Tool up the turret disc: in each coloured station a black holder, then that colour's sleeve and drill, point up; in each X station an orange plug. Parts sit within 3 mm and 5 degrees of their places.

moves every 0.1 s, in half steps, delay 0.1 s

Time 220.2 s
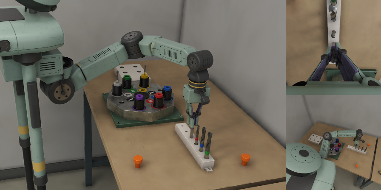C526 R556670543503600501404503471009e497620611

R502484501499500504500
R484484495504500485500
R493484499501500493500
R512484504496500512500
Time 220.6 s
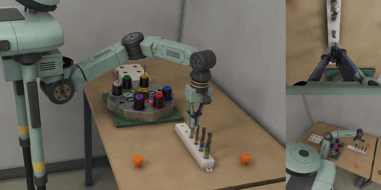C526 R556670543501600500404501471009e497620611

R503484502499500507500
R485484496504500488500
R493484499501500493500
R512484504496500512500
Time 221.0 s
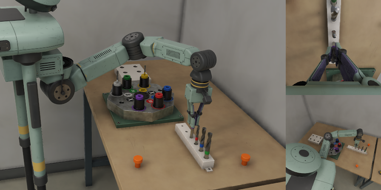C526 R556669543503600500404503471009e496620611

R502484501499500504500
R484484495506500487500
R494484498502500494500
R512484504496500512500
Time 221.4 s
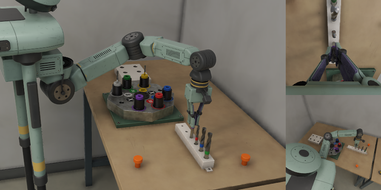C526 R556669543503600501404503471009e497620610

R502484501498500506500
R484484495504500485500e488490516
R494484498501500493500e502512507
R513484506494500513500
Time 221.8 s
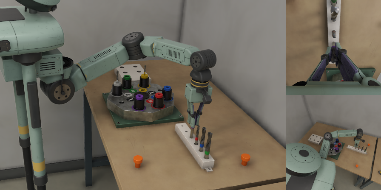C526 R556669543503600501404503471009e497622611

R512484504496500512500
R496486499501498496500
R490486497503500490500
R493486499
